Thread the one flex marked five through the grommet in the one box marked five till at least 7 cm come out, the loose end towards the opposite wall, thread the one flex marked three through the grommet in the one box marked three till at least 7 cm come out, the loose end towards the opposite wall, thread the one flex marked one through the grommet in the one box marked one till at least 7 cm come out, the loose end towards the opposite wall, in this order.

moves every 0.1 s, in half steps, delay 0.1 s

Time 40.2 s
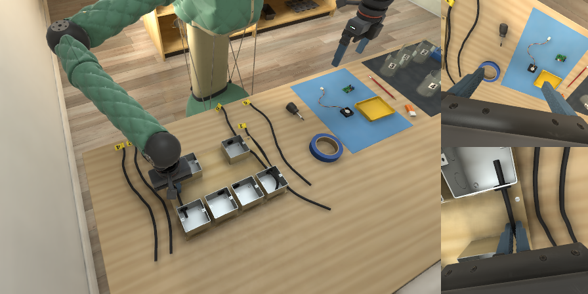C555 R472683336503600496410501456007e386613434 L605619423500600500581500559110e673580529

R503490494506498503500
R503492494506498503500
R503492494506498503500
R503490494506498503500
R504490495506498503500
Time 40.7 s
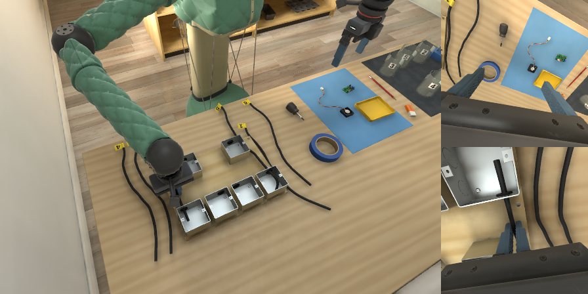C555 R473682334500600502411501454007e391614431 L605620423500600500581500559110e673580529

R503492494505498504500
R503492494506498506500
R503492494507498505500
R504492495506498503500
R503492494506498503500
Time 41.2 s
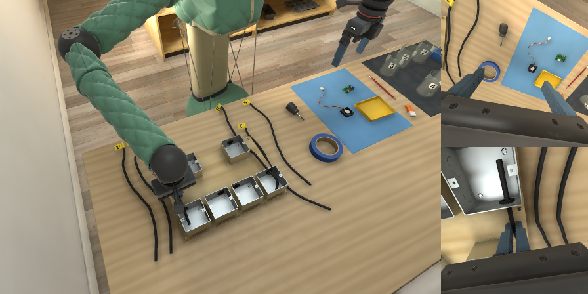C555 R474681332496600508412500452007e396615427 L605620423500600500581500559110e673580529

R503492494507498505500
R504494495507498505500
R503494494507498505500
R503494494506498503500
R506494494506498503500
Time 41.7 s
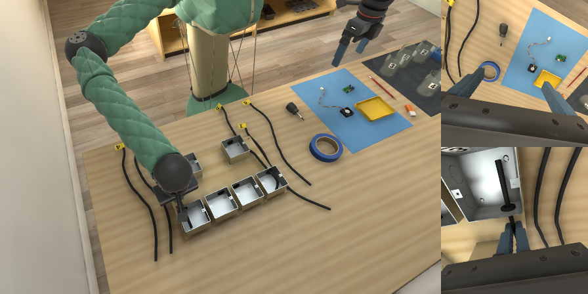C555 R474680329492599515413500450007e402616424 L605620423500600500581500559110e673580529

R503494494507500505500
R503494494507500505500
R506496494507500505500
R506496494
R504496495500504500500
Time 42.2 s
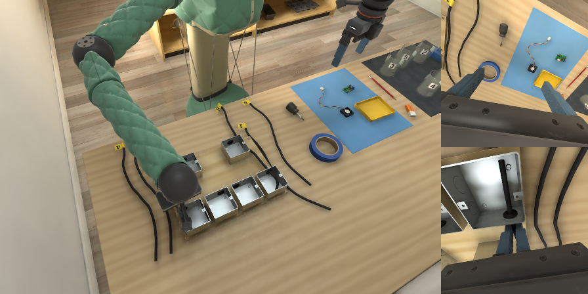C555 R476680327488597522413500450007e409617420 L605620423500600500581500559110e673580529

R508500494491510496500
R510504493482514492500e495500503
R510504493476516488500 L501498502
R509502491473516487500
R509502491470514487500
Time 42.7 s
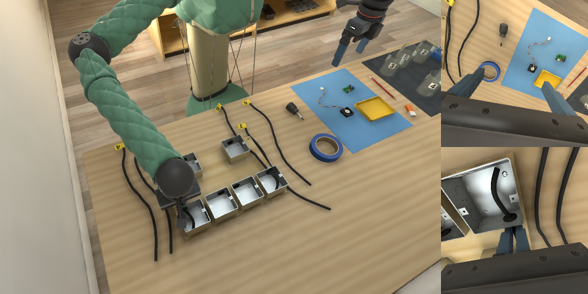C555 R477681326495599511409500460007e405616422 L605620423500600500581500559110e673580529

R507500492470508487500
R504498495476504490500
L500498504
L502498504
hold
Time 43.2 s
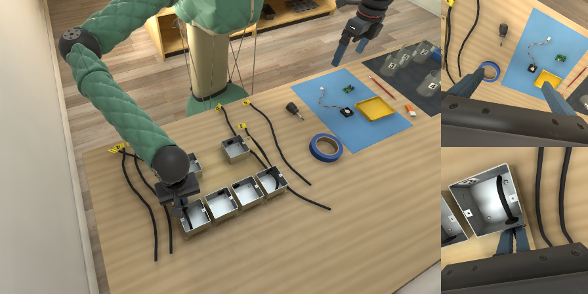C555 R478682324503600493407500464007e397616427 L605620423500600500581500559110e673580529

hold
hold
hold
R501496502
hold
